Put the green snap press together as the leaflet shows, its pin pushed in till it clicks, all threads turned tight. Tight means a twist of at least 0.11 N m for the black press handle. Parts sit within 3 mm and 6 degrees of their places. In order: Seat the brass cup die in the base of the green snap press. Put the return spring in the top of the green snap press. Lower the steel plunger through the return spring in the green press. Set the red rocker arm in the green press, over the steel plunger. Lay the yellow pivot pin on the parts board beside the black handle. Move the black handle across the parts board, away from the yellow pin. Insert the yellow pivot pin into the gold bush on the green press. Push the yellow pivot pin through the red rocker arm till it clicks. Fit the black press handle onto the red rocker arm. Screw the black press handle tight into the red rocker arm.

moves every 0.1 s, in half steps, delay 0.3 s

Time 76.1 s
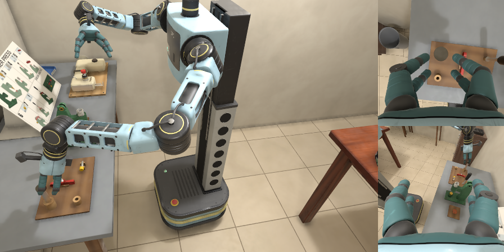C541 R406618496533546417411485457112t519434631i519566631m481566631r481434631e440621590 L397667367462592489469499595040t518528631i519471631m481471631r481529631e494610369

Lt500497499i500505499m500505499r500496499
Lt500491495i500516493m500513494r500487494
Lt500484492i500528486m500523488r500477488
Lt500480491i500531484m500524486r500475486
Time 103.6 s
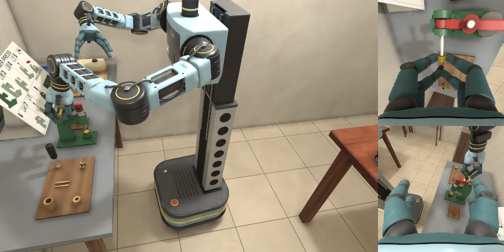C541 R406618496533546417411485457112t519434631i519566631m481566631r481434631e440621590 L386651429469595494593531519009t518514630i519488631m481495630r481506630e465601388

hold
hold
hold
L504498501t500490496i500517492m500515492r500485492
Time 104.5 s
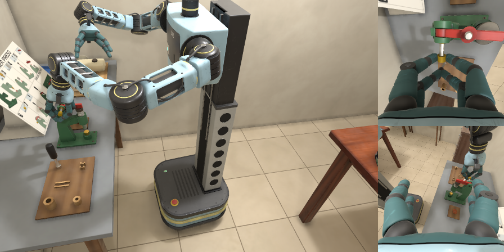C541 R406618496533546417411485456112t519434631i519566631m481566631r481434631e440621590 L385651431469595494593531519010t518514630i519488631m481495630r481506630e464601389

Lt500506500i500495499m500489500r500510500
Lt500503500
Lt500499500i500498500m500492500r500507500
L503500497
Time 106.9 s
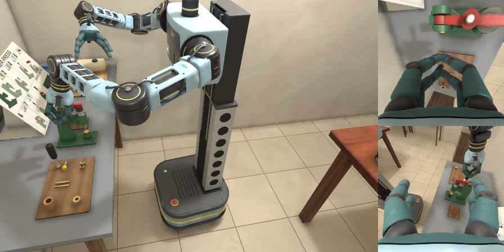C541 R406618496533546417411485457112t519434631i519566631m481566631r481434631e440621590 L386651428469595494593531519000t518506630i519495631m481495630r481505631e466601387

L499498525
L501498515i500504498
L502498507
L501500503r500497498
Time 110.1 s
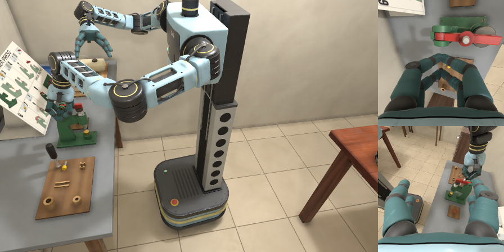C541 R406618496533546417411485457112t519434631i519566631m481566631r481434631e440621590 L386651432469595494593531519000t518505629i519496630m481495630r481505630e464601389

Lt501480488i500531477m500531478r500470478
Lt500486493i500523485m500523486r500478486
Lt500492496i500514492m500514492r500487492
Lt500499500i500505498m500504498r500496498
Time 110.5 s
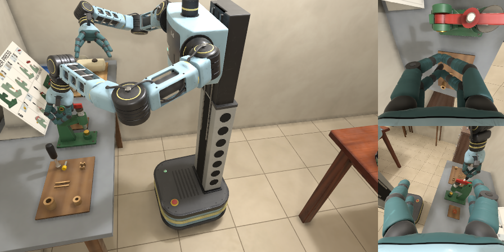C541 R406618496533546417411485457112t519434631i519566631m481566631r481434631e440621590 L387651427469595494593531519000t518505629i519496630m481495630r481504630e466601386

L501498496t500501500i500501499m500501499r500500499
L504490484503496499500t500506501i500495500m500494500r500505500
L507482469508490496500t500516501i500483501m500484501r500516501
L511482455515482495500t500522501i500476501m500477501r500523501
L511490447520476493500t500517500
L508502443522474491500t500508500m500489500r500511500
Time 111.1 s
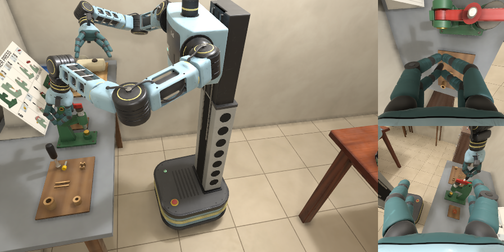C541 R406618496533546417411485457112t519434631i519566631m481566631r481434631e440621590 L387650426470595494593531520000t518509630i519494631m481493630r481508630e467601386

L507508443524472492500i500496500m500496500r500504500
L507514443526470493500
L506518445526470495500t500499500m500501500r500499500
L504522444527470497500i500501500
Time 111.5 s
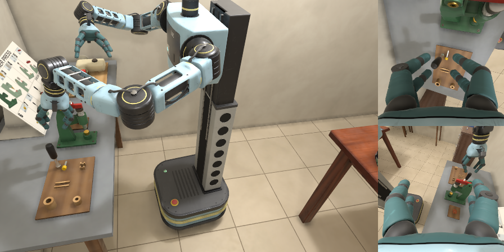C541 R406618496533546417411485457112t519434631i519566631m481566631r481434631e440621590 L388649418474597501591524534041t518530631i519472632m481472631r481529631e470601382

L503526448527470497500
L501532451526470499500t500499500
L501536458526472499500t500499500m500501500r500499500
L498540471523474502500t500499500
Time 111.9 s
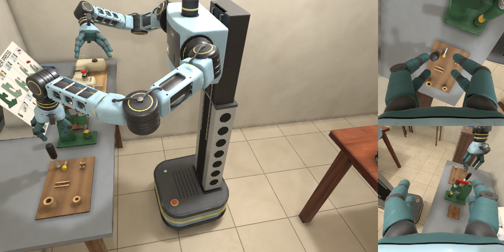C541 R406618496533546417411485457112t519434631i519566631m481566631r481434631e440621590 L388652408477597512584514553042t518529631i519471632m481471631r481529631e475603379

L497540486518480503500
L497528497510486502500
hold
L502504501502498501500
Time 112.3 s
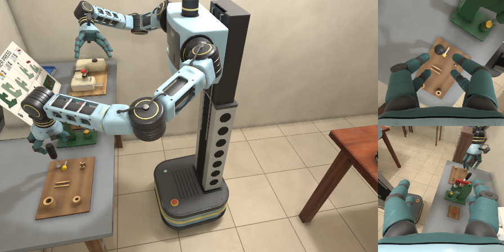C541 R406618496533546417411485457112t519434631i519566631m481566631r481434631e440621590 L388658401475594523573503568040t518528631i519471632m481472631r481528631e478607377

L502500501
hold
L502500501
L500510506
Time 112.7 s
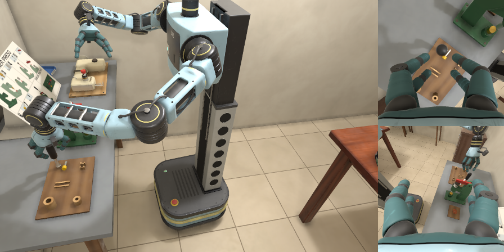C541 R406618496533546417411485457112t519434631i519566631m481566631r481434631e440621590 L387662400473593525569500573040t518528631i519471632m481472631r481528631e479609377

L496522511
L493530512
L491532512
L495528509
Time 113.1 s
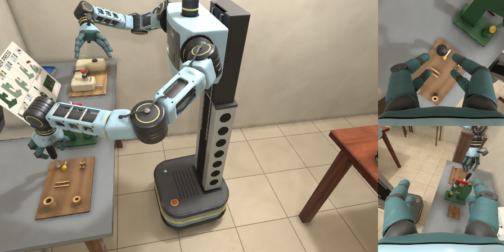C541 R406618496533546417411485457112t519434631i519566631m481566631r481434631e440621590 L387662401473593526569500573040t518528631i519471632m481472631r481528631e479609377

L495522507t500493500i500507500m500507500r500494500
L498514506t500487500i500513500m500513500r500488500
L499508504t500487500i500514500m500513500r500488500
Lt500497499i500506499m500505499r500496499
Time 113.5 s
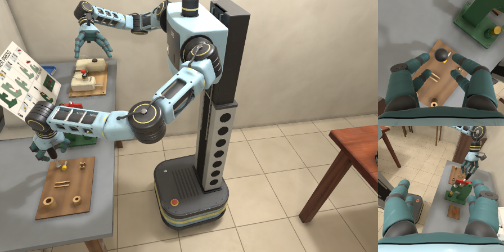C541 R406618496533546417411485457112t519434631i519566631m481566631r481434631e440621590 L385668403473593526569500573040t518528631i519471632m481472631r481528631e477611379

Lt500490495i500517493m500514494r500486494
Lt500481491i500530484m500525486r500474487
Lt500475487i500537478m500531480r500469481
Lt500476488i500536479m500521486r500479486
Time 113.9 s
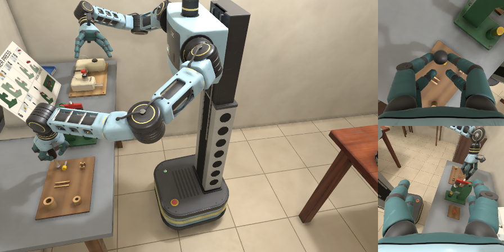C541 R406618496533546417411485457112t519434631i519566631m481566631r481434631e440621590 L385669403473593526569500572023t518519632i519479633m481484631r481517631e476612380

L503494499t500475488i500537478m500521487r500479487
L503476499
L508456496
L532452484
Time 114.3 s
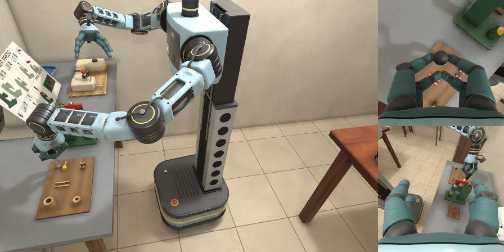C541 R406618496533546417411485457112t519434631i519566631m481566631r481434631e440621590 L385670403473593526569500572019t518517630i519481631m481495626r481505626e476612380

L561460467
L593478452
L609492443
L608504445
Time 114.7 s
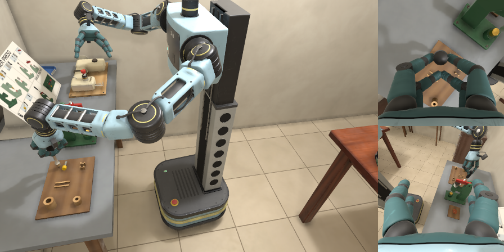C541 R406618496533546417411485456112t519434631i519566631m481566631r481434631e440621590 L386664402472593526569500573019t518517630i519481631m481495626r481506626e478610378

L594512454
L565526469
L536536484
L515538493
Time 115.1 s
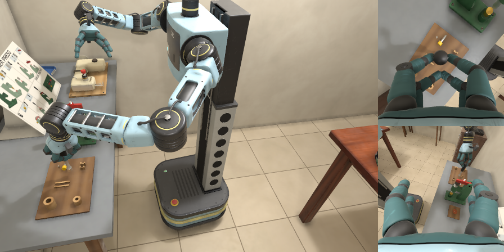C541 R406618496533546417411485456112t519434631i519566631m481566631r481434631e440621590 L403662393472593525569501573019t518517630i519481631m481495626r481506626e494608369

L506530500
L504518501
hold
hold
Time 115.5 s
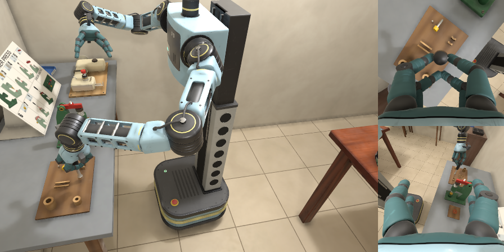C541 R406618496533546417411485457112t519434631i519566631m481566631r481434631e440622590 L411667389472593526569500573019t518517630i519481631m481495626r481506626e502608366

hold
hold
hold
hold
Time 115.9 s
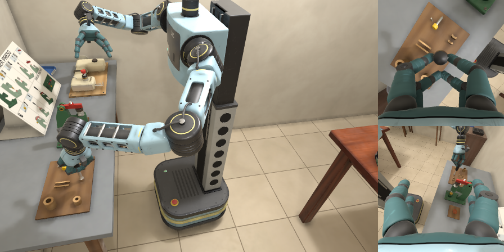C541 R406618496533546417411485457112t519434631i519566631m481566631r481434631e440621590 L411670389473593526569500573019t518517630i519481631m481495626r481506626e502608366

hold
L501500503
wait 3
Lt500481492i500530485m500516490r500483490
Lt500493498i500511496m500506497r500494497
Lt500501500i500499500m500499500r500501500
Lt500503500i500497500m500497500r500503500
Lt500505500i500496500m500495500r500505500
Lt500508501i500493500m500486503r500513503
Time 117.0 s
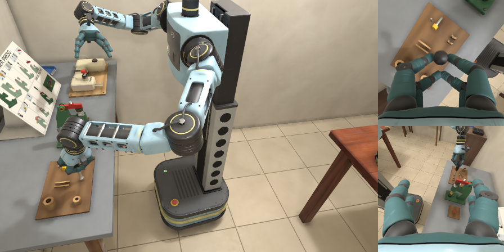C541 R406618496533546417411485457112t519434631i519566631m481566631r481434631e440621590 L411670389473593526569500572020t518518630i519481631m481495626r481506626e502608366

Li500495500m500485504r500514504
Lt500503500i500498499m500487503r500512503
Lm500492502r500508502
Lt500499500m500495501r500505501
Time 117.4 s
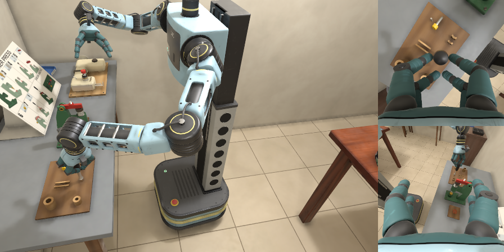C541 R406618496533546417411485457112t519434631i519566631m481566631r481434631e440622590 L411670389473593526569500572031t518523631i519476631m481489627r481512627e502609367

hold
hold
L508474495t500502500i500498500m500497500r500503500
L514448492500502500500
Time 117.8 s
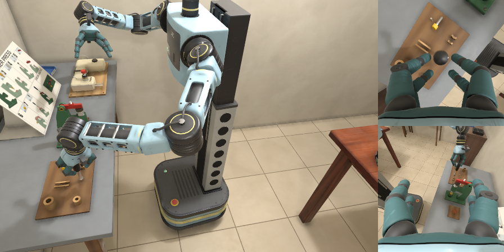C541 R406618496533546417411485457112t519434631i519566631m481566631r481434631e440621590 L411670389473593526569500572035t518526631i519474631m481476631r481525631e502609366

L525424503497506497500
L533416521494512493500t500495500i500504500m500504500r500495500
L542422554491520490500t500495500r500495500e502470494
L547436584487526489500t500495500
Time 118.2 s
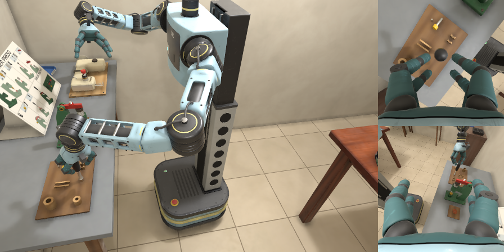C541 R406618496533546417411485456112t519434631i519566631m481566631r481434631e440621590 L412665388473593526569500572038t518528631i519473630m481473631r481527631e503607366

L547450607485528488500t500499500i500501500m500501500r500499500
L542464621485528488500t500493498i500509498m500509498r500490498
L531480627485528488500t500499500i500502500m500502500r500498500
L516496623485530488500t500491497i500513496m500513496r500487496
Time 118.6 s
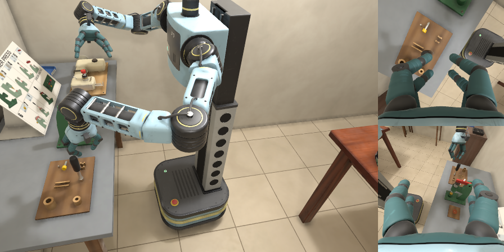C541 R406618496533546417411485456112t519434631i519566631m481566631r481434631e440621590 L419652398480595523577501563029t518523631i519477630m481477631r481523631e504602365

L485522597485528488500t500502501i500498501m500498501r500503501
L455542562486526491500
L429562518486526493500
L415570481483526494500
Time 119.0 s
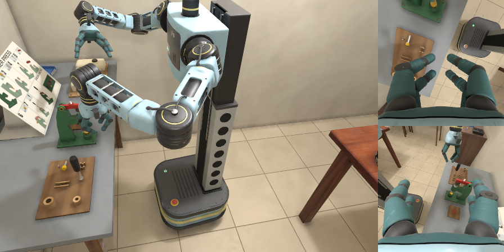C541 R406618496533546417411485456112t519434631i519566631m481566631r481434631e440621590 L424649419490598516587501549016t518517629i519484629m481484629r481515629e495603367

L410572455482526496500
L411572441482526496500
L415572432482528497500
L417572426482528497500
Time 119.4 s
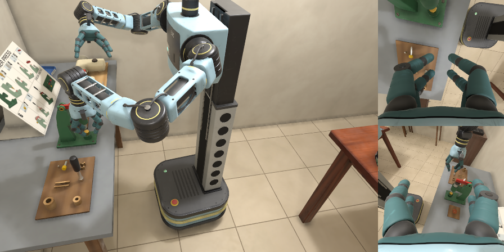C541 R406618496533546417411485457112t519434631i519566631m481566631r481434631e440621590 L412660422498600507594499535025t518521631i519479631m481479631r481521631e480606376

L425572427481528499500
L434572432481526499500
L452566446482522502500
L471556463489514502500
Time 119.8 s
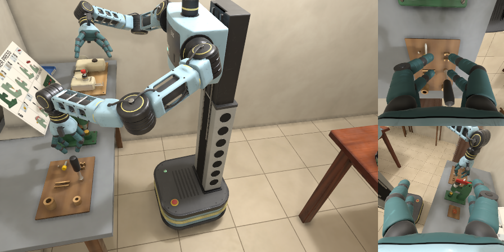C541 R406618496532546417411485457112t519434631i519566631m481566631r481434631e440621590 L396673410502600497598499519025t518521631i519479631m481479631r481521631e469609385

L489536479492508504500
hold
hold
hold
